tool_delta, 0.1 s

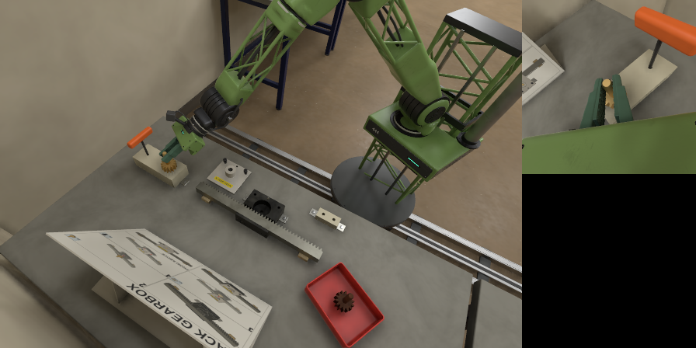R -275 671 538, -74 55 -40, -47 0 88, 13. Base. Camera 763, 3 81 59, 100 -4 0

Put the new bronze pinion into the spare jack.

R503500498500500500487 B500500500
